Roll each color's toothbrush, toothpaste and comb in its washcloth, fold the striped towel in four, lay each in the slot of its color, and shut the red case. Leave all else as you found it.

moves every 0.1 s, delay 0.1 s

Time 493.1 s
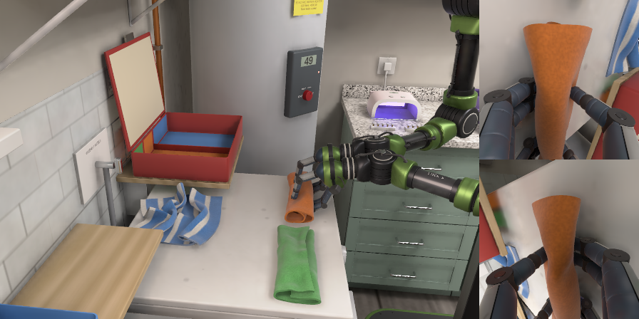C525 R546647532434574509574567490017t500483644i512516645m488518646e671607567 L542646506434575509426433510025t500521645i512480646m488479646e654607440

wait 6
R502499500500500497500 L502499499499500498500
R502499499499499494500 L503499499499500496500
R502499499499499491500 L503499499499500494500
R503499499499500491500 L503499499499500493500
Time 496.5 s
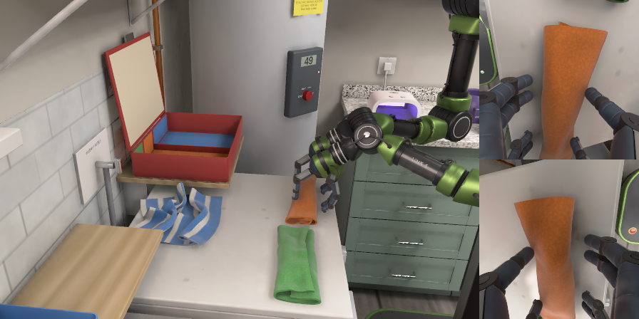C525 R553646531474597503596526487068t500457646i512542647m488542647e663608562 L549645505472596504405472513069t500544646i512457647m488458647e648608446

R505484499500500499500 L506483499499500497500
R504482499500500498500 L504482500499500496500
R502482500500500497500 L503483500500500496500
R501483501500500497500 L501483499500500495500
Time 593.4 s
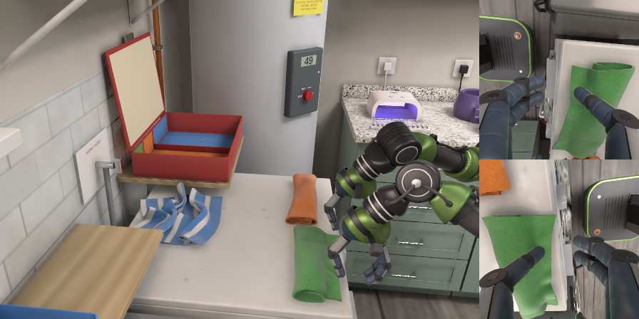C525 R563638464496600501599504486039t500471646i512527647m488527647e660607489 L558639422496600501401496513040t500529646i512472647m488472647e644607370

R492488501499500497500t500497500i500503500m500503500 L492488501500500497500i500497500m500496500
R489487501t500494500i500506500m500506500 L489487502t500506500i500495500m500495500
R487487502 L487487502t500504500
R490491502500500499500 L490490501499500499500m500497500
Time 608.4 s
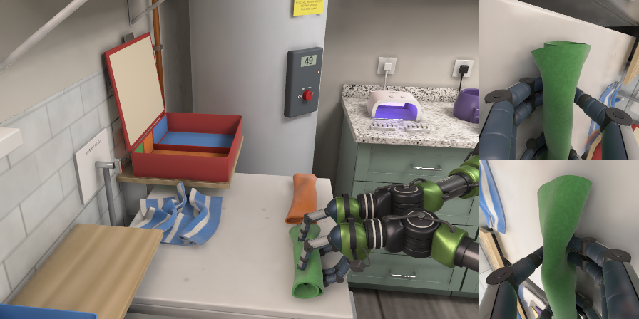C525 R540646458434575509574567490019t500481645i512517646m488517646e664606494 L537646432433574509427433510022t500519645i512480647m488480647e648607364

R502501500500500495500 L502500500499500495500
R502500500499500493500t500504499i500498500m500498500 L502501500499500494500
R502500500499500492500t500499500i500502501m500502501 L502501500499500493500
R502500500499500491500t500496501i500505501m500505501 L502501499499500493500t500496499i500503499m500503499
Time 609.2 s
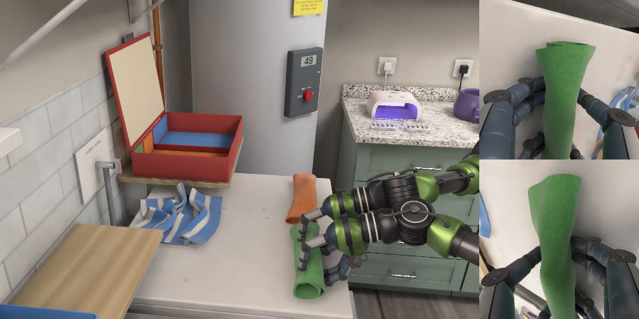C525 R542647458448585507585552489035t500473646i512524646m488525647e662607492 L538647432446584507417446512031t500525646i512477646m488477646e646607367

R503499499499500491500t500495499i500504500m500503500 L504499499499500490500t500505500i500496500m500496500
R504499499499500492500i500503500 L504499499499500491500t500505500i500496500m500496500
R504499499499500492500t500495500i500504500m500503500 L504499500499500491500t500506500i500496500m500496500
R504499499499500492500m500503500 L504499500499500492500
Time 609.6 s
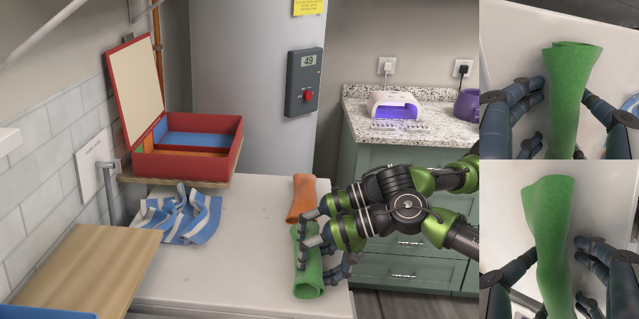C525 R543647458457590506589543488043t500468645i512528647m488528647e660607490 L540647431456590506411456512043t500532646i512472647m488472647e644607369

R504499499499500493500t500496500i500504500m500504500 L504499500499500493500t500505499i500495500m500495500
R505499500499500494500 L504499500499500494500
R505499499499500495500t500496500i500505500m500504500 L504499499499500494500t500504499i500495500m500495500
R504499499499500495500 L504499499499500495500t500503500i500497500m500497500
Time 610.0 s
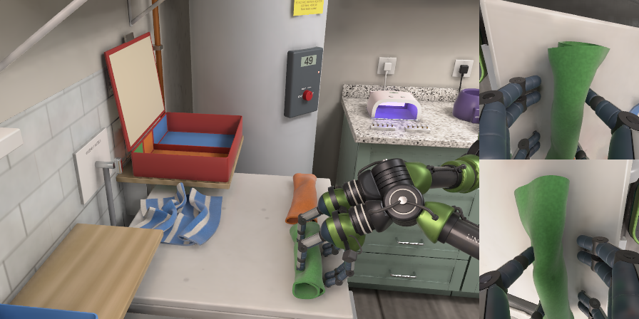C525 R544647457465593505593536488052t500463645i512532647m488532647e658607489 L541647431464593505408463513053t500537645i512467647m488467647e643608370

R503500499499500495500t500497500i500504500m500504500 L504500499499500495500t500504500i500496500m500496500
R503500500 L504500500499500496500
R503500500500500497500t500497500i500504500m500504500 L503499500500500497500t500503500i500496500m500496500
R504499500500500497500t500498500i500503500 L503499500500500497500t500501501
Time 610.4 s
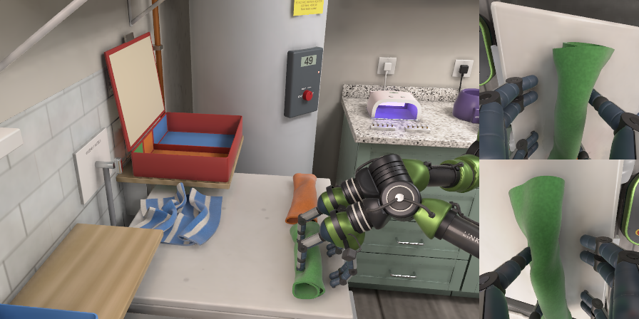C525 R545647457469595504594531487060t500459645i512536646m488536647e657608489 L542647431468595504406468513061t500542645i512464647m488464647e642608371

Rt500498500i500504500m500504500 L503499499t500502501i500497500m500497500
R503500499500500498500i500502500 L503500499499500498500t500500501
R503500500500500498500t500498500i500503500m500503500 L503499499499500498500t500501500i500497500m500497500
R504497500500500498500 L504497500500500497500
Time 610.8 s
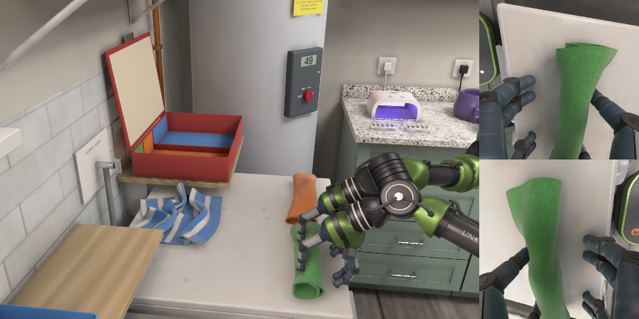C525 R546647457472596504595529487066t500457645i512539646m488539647e657608488 L543647431471596504405471513066t500544646i512461647m488461647e641608371

R505494500500500498500t500498500i500503500m500503500 L504494500t500501500i500497500m500497500
R505489499 L504490499500500498500
R505486499499500498500t500499501i500502500m500503500 L505486499499500498500t500501500i500498500m500498500
R504483499499500498500 L504483499499500497500
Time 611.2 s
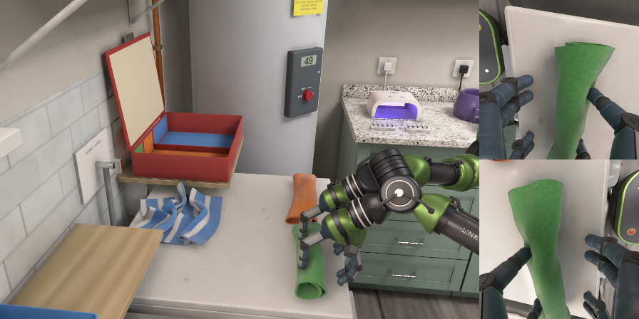C525 R548644457474596504596527487070t500455645i512542646m488542647e657608489 L544644431474596503405473513070t500545646i512458646m488458647e641608372

R503481499499500497500t500502500m500501500 L503482500500500497500t500499500
R501481500500500497500 L500482500500500496500
R499481500500500496500t500503500i500498500m500498500 L499482500499500495500t500497500i500502500m500502500
R497482501500500494500t500502500i500497500m500497500 L497481500499500494500t500497500i500503500m500503500
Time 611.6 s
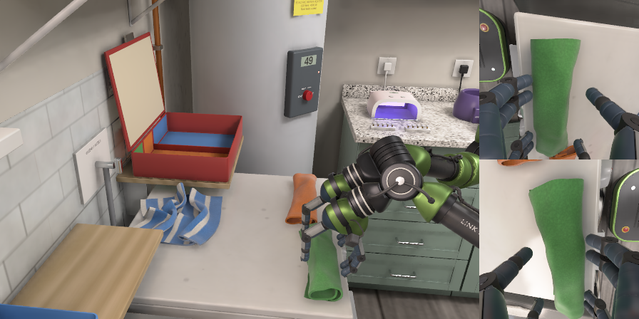C525 R548638457477597503597523487069t500456645i512542646m488543647e654608487 L544638431478598503403478513069t500544646i512458646m488458647e639608374

R496481502499500493500t500505500i500495500m500495500 L495480500499500493500t500497500i500503500m500503500
R493480503499500492500t500501500i500499500m500499500 L493480500499500492500
R493481503499500491500t500504500i500497500m500497500 L492480500499500491500t500494500i500505500m500505500
R494486502t500501500i500499500m500499500 L494486500t500499500i500501500m500501500
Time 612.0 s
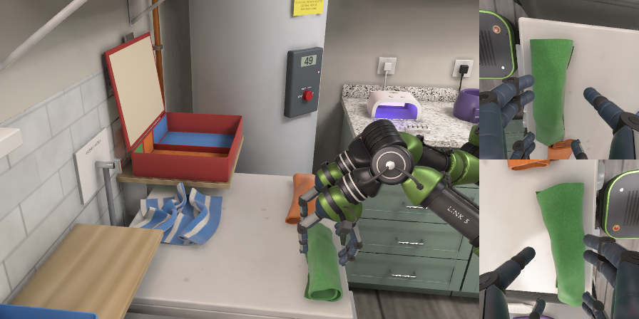C525 R546631458486599502598514487063t500460646i512539646m488539647e646608484 L542631431487599502402487514062t500540646i512461647m488461647e632608379

Rt500504500i500497500m500497500 Lt500495500i500504500m500504500
R501497500500500499500t500501500i500500501m500499500 L501498499499500499500t500501500i500499500m500499500
Rt500499500i500501500
Rt500499500i500501500 Lm500499500
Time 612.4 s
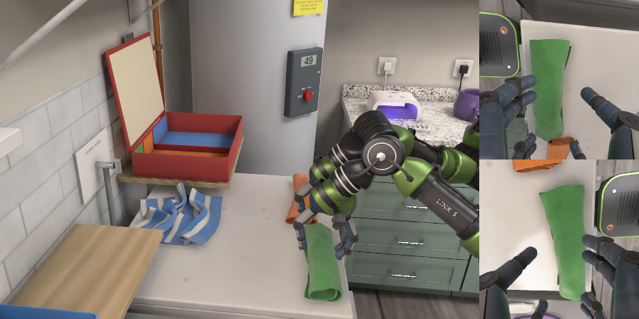C525 R545629458490599502599511487059t500462646i512538647m488538647e644608483 L542630431490600501401490514059t500539646i512463647m488462647e630608381

R500501500500500499500 L500500500500500499500t500500499i500499500
R497506499499500495500i500499500 L497505501500500496500t500499500i500501500
R494511499498500491500t500501500m500499500 L495510502499500491500m500501500
R493513499498500488500 L494514502499500489500
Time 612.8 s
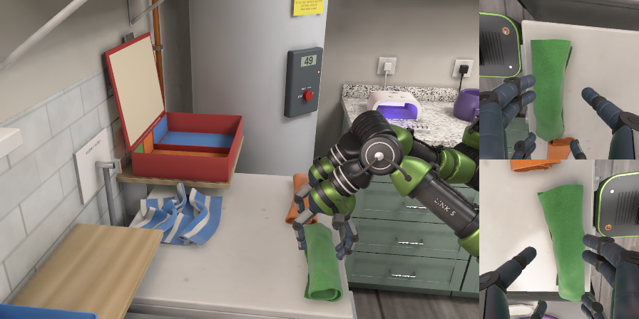C525 R545631458495600501599506487060t500461646i512538647m488538647e641607482 L541631431495600501401495514059t500538645i512462647m488462647e627607382

R493514499498500488500 L494514502498499488500
R495513499499500489500 L495513501499499490500
R497512499499501491500 L497511501499500491500
R499511499499501493500 L499511500499500493500
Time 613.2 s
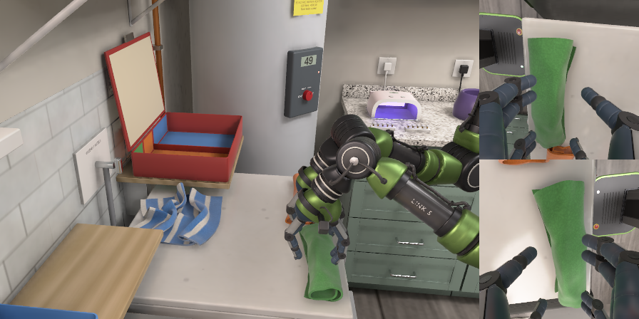C525 R543636457508600499599491487059t500462646i512538647m488537647e634606480 L539636431508600499401508513058t500538646i512463647m488463647e621606385

R499511500499500494500 L499511500499500494500
R499511500499500495500 L499511500499500495500
R499510501499500496500 L499510500500500496500
R499508500499500497500 L499507500500500497500
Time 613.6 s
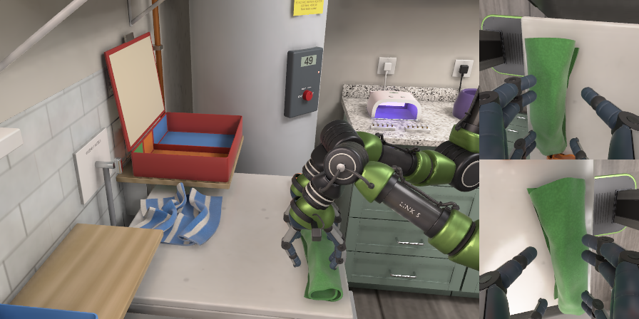C525 R542640457515599498598485486059t500462646i512538647m488537647e631606480 L538640431515599498402515513058t500538646i512463647m488463647e618605387

R500505500500500498500 L500505500500500498500
hold
L501501500
hold
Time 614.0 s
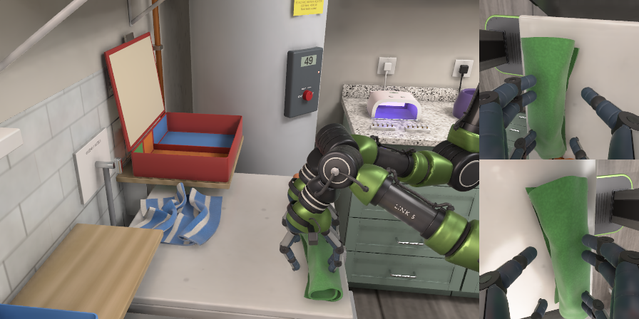C525 R542642457517598498598483486059t500462646i512538647m488537647e630606480 L538642432517599498402517513058t500538646i512463647m488463647e618605387

hold
R500502500 L501501500
R500504499 L501503499
R500504499 L500504499
R499503500 L499503499500500499500
R498502500 L498502500
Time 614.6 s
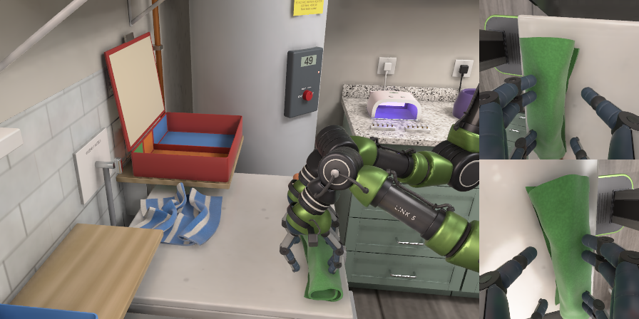C525 R542643457517598498598483486059t500462646i512538647m488537647e630606479 L538643431517599498402517513058t500538646i512463647m488463647e618605387

R497501501 L498501500
R496500501 L496500501
R495499501 L494499501
R493499501 L493499501
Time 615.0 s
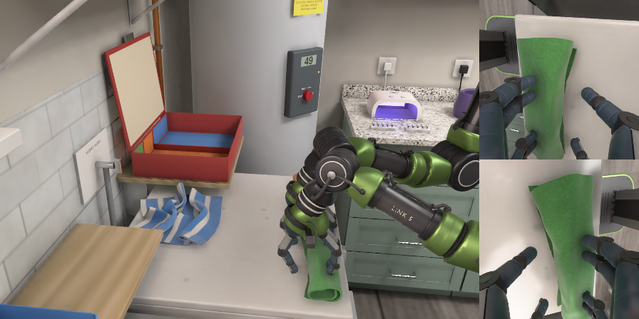C525 R540644458517598498598483486059t500462646i512538647m488537647e629605479 L537643432518598498403518513058t500538646i512463647m488463647e616605388

R492499501 L492499501
R491499501 L492500501
R491499501 L491500501
R492500501 L492499501
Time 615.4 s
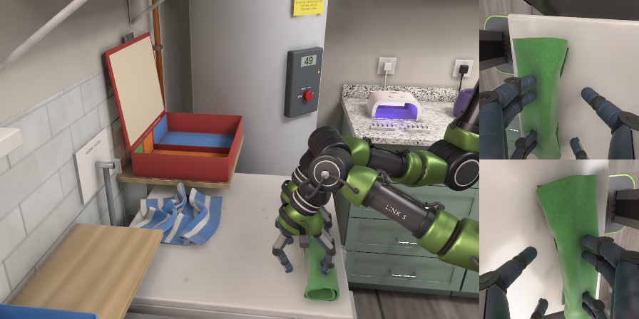C525 R537643458517598498598483486059t500462646i512538647m488537647e626605479 L534643432518598498403518513058t500538646i512463647m488463647e614604389

R492500501 L492499501
R492499501 L493500501
R493499501 L493500501
R494500501 L493499501
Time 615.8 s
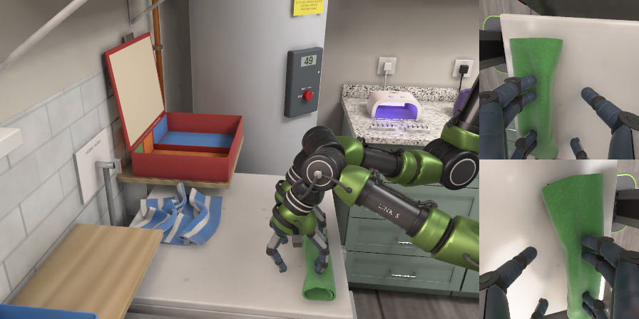C525 R534644458517598498598483486059t500462646i512538647m488537647e623604478 L531643432518598498403518513058t500538646i512463647m488463647e611603390

R494500501 L493499501
R493500501 L493500501
R493499501 L494500501
R494500501 L494500501
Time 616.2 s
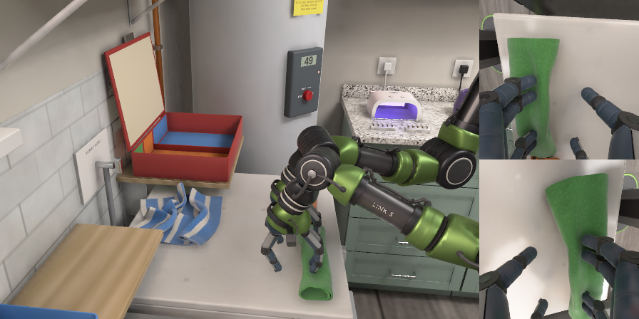C525 R531644459517598498598483486059t500462646i512538647m488537647e621603478 L528643433518598498403518513058t500538646i512463647m488463647e609603391

R494499501 L494499501
R494500501 L493499501
R494499500 L494499501
R496500500m500500499
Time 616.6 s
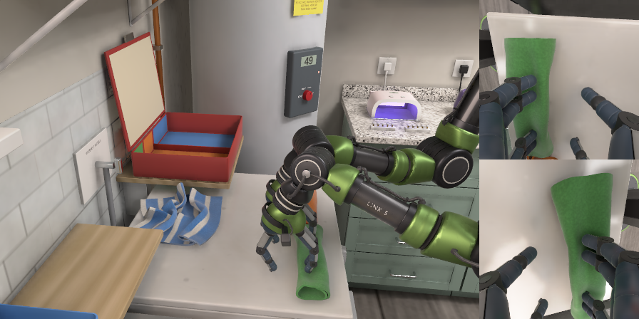C525 R529644459517598498598483486059t500462646i512538647m488537647e619602478 L525643433518598498403518513058t500538646i512463647m488463647e607602392

L499500500
hold
R501499500
Rm500500501
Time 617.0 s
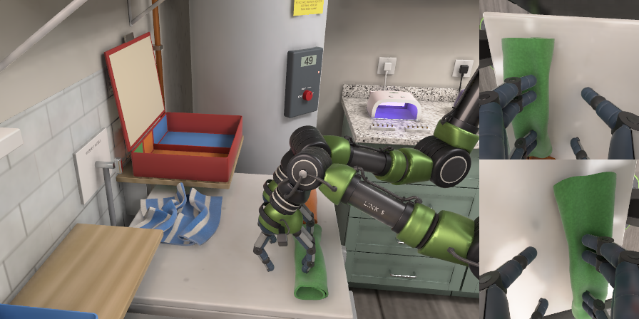C525 R528644459517598498598483486059t500462646i512538647m488537646e618602478 L525644433518598498403518513058t500538646i512463647m488463647e607602392

R501498501 L501498500
R502494506499499500500 L500494498
R503489510 L500489496500501501500
R503485512 L500485495
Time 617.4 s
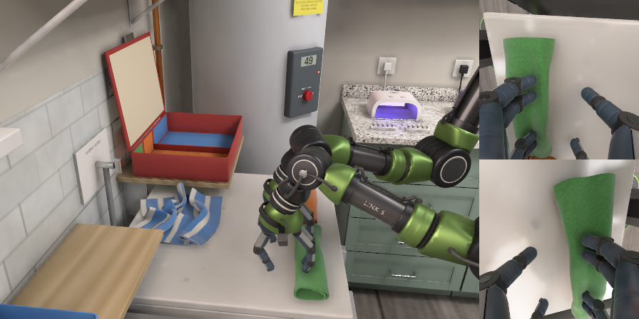C525 R528643460517598497598483487059t500462646i512538647m488538647e619602478 L524643433518598498402518513058t500538646i512463647m488463647e607602392

R502483510 L501484496
R500482506 L499483498500500501500
R498482503501500501500 L498483499500500502500
R495482501501500503500 L495482500500500503500
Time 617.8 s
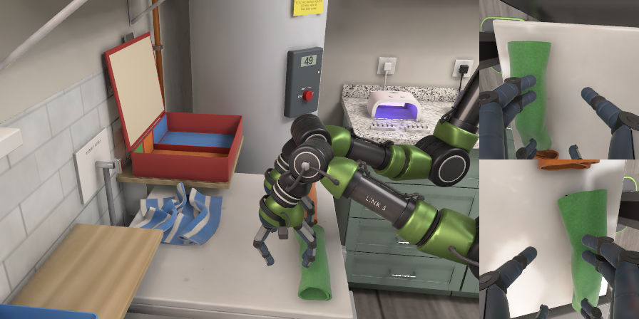C525 R528637463517598497598483487059t500462646i512538647m488537647e618602479 L524637432517599498402517514058t500538646i512463647m488463647e606601392

R493482501501500504500 L493481501500500505500
R490481501501500506500 L490480501501500506500
R489481501501500506500 L489481502501500506500
R492486501500500505500 L492487501
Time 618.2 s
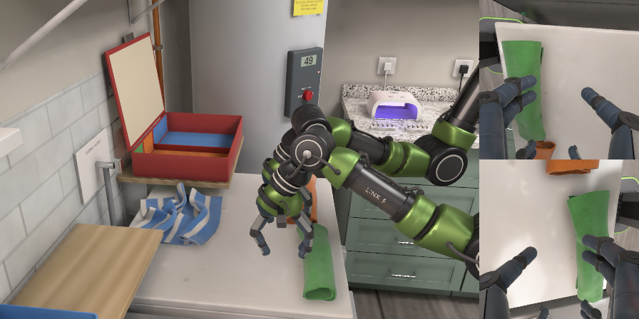C525 R525631464512599498598488487059t500462646i512538647m488537647e616601478 L521631432511599498402511514058t500538646i512463647m488463647e605601392

hold
hold
hold
B501499500
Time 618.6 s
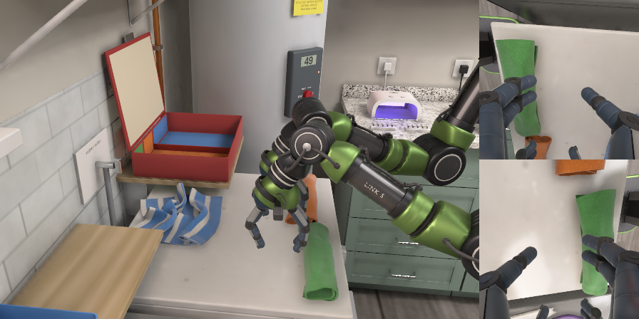C525 R523628464509600498599491487059t500462646i512538647m488537647e616601478 L519628432509600499401509514058t500538646i512463647m488463647e604600393

B505492500
B513480499
B521467499
B527458498
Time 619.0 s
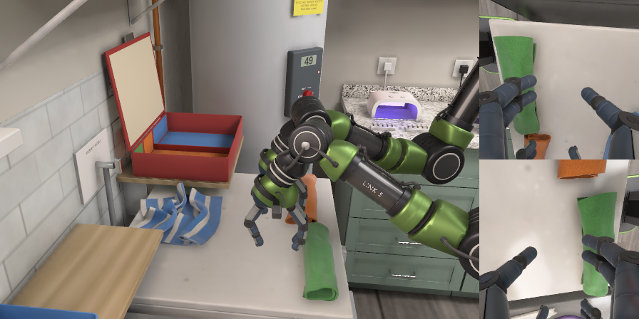C525 R521628468508600499599492487059t500462646i512538647m488537647e612601486 L517628436508600499401508514058t500538646i512463647m488463647e600600401

B529454498
B527457498
B521466498
B513480499
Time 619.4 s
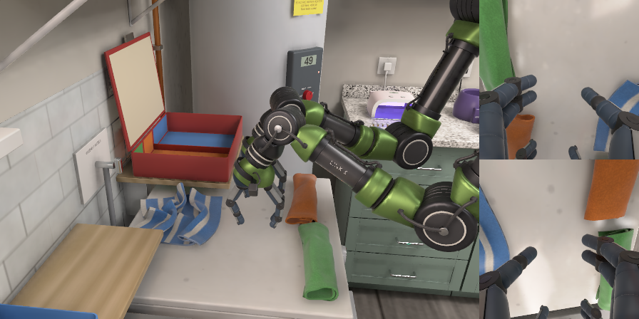C525 R511629491509600497599491487059t500462646i512538647m488537647e604601505 L507629460509600498401509515058t500538646i512463647m488463647e591600420

L504497493501500501500
hold
R501499496501500500500
R500500501
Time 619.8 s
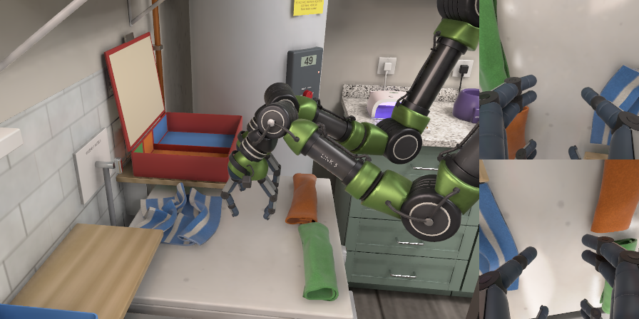C525 R511628493508600498599491487059t500462646i512538647m488537647e603601507 L506628461508600499401508515058t500538646i512463647m488463647e591601421

hold
hold
hold
hold
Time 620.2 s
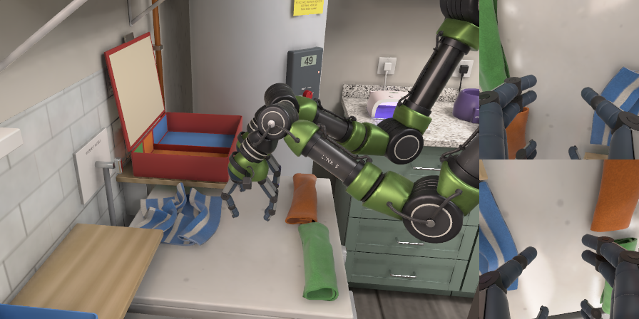C525 R510629494509600498599491486059t500462646i512538647m488537647e603601507 L505629462508600499401508515058t500538646i512463647m488463647e590601422

hold
hold
hold
hold
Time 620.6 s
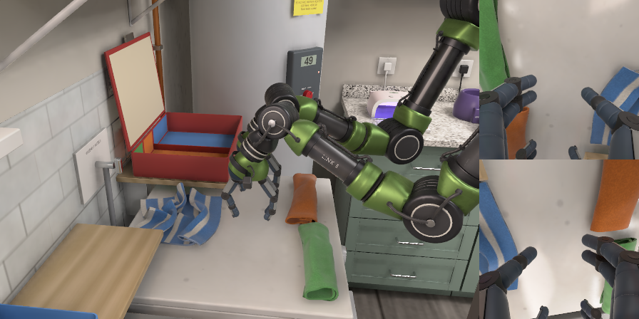C525 R510628493509600498599491486059t500462646i512538647m488537647e603601507 L506628462508600499401508515058t500538646i512463647m488463647e590601422

R488502503 L488502504
R477504504500500501500 L477504508500499501500
R469506505 L469506510
R469508505500500502500 L470509510
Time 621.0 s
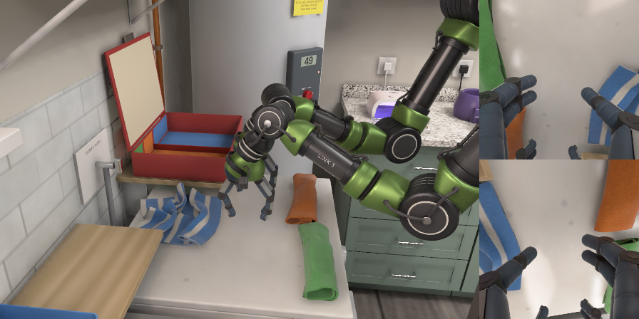C525 R505629494508600498599491486059t500462646i512538647m488537647e598599507 L501629463508600499401508514058t500538646i512463647m488463647e585598424

R474509505 L474510509
R479511504 L480511508
R485512503 L485512507
R488515502 L489515506
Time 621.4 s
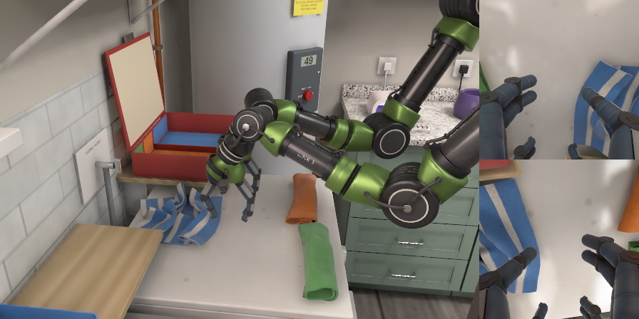C525 R496633496508600498599492486059t500462646i512537647m488537647e592596507 L492633467508600499401508514058t500538646i512463647m488463647e579595427

R491517501 L490517506
R492519500 L492519505
R495519500 L494519504
R496518500 L497518502
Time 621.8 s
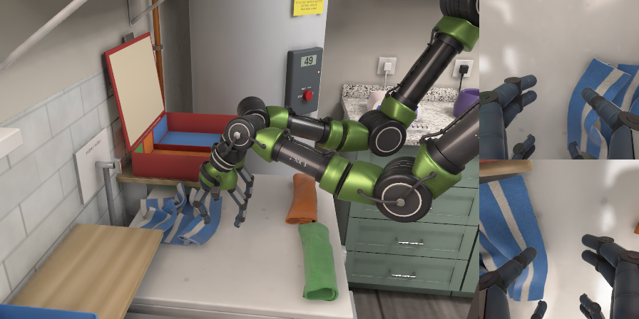C525 R492640496507600498599493486059t500462646i512537647m488537647e590596507 L488640469508600499401508514058t500538646i512463647m488463647e577593428

R499515500 L499515501
R500513500 L500513500
R501511500 L501511500
R501511500 L501511500
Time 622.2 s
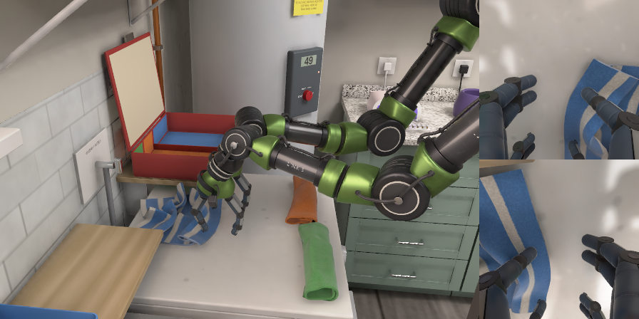C525 R491645497507600498599493487059t500462646i512537647m488537647e591596507 L487645469508600499401508514058t500538646i512463647m488463647e577593428

R501509500 L501509500
R501508500 L501508500
R501506500 L501506500
R501504500 L501504500
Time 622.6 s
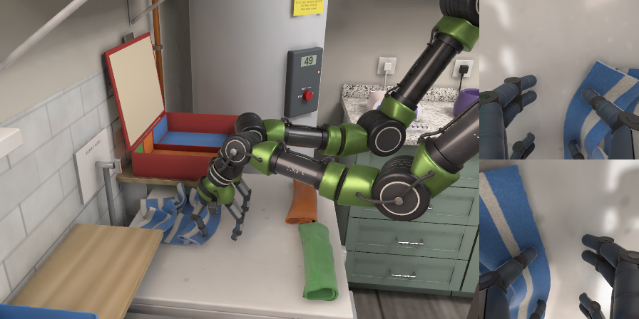C525 R491649497507600498599493487059t500462646i512537647m488537647e591596507 L487649469507600499401508514058t500538646i512463647m488463647e577593428

hold
Rt500499500
L501501499
L501501499500500500500
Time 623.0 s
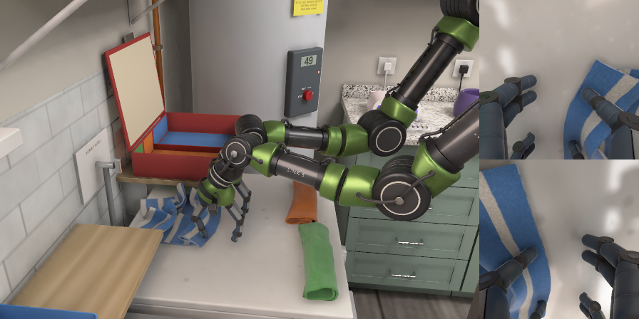C525 R491649497506600498599493486058t500462645i512537647m488537647e591596507 L487649469507600499401507514058t500538646i512463647m488463647e577593428

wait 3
R503501499 L504501498t500501500
R506501497 L506501497
R508501496 L509501496
R510501495 L510501495
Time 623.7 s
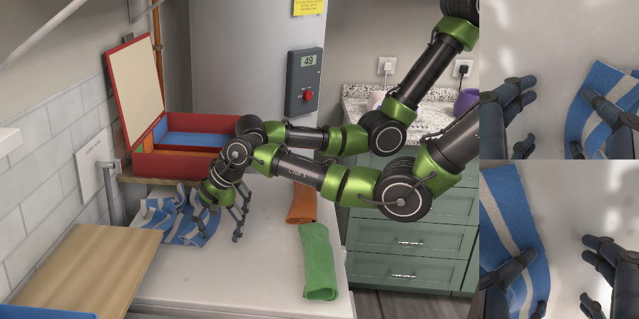C525 R492649496506600498599494486059t500461645i512537647m488537647e592596507 L488649469506600499401507514059t500539645i512463647m488463647e579594427

R511501495 L512501495t500499500
R512501494501500499500 L512501494
R513501494 L513501494
R514501494 L513501493
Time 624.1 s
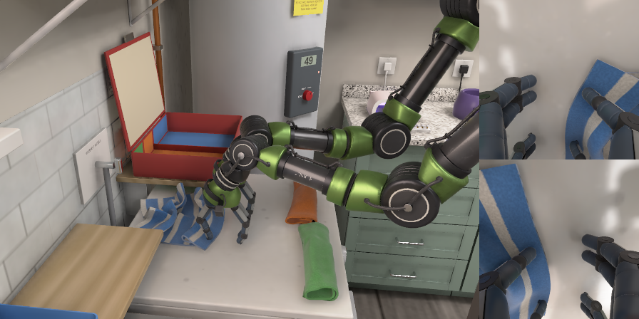C525 R495649495506600499599494486060t500461645i512537647m488537647e595598507 L491649467506600499401506514059t500539645i512463647m488463647e582596425

R514501494 L514501493t500499500
R514501493 L515501493t500498500
R515501493 L516501493
R515501493t500501501 L516501493
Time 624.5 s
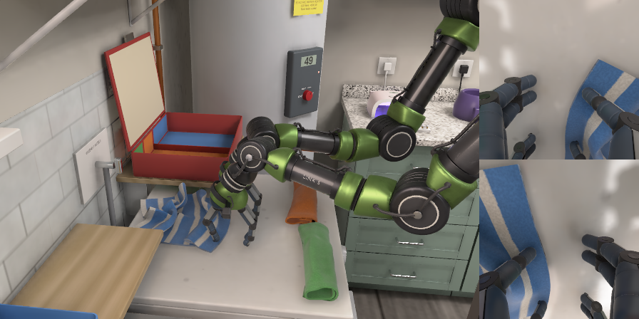C525 R499649493506600499599494486060t500461645i512537647m488537647e599600506 L495649465506600499401506514059t500539645i512463647m488463647e587599423

R515501493 L516501493
R515502493 L516501493
R516502493t500502500 L516501493
R516502493 L516501492
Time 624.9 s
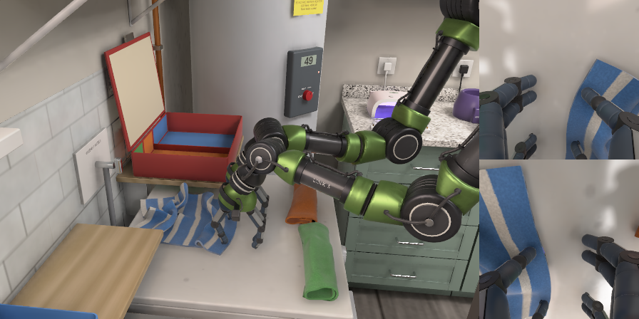C525 R504649490506600499599494486060t500461646i512537647m488537647e603601506 L500649463506600499401506514058t500538645i512463647m488463647e591601421

R516502493 L515501492t500499501
R515502493t500502500 L515501493
R515502493 L515501493
R514502493 L515502494
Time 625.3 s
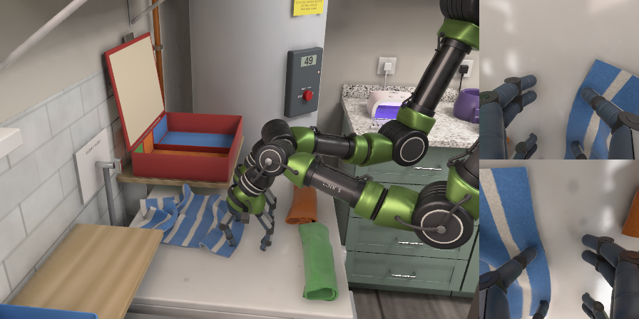C525 R509649488506600499599494486059t500462646i512537647m488537647e607603506 L505649460506600499401506514058t500538646i512463647m488463647e596603418

R514502494 L514502494
R513502494 L513502494
R512502495 L512502494500499499500
R511502495 L512502494
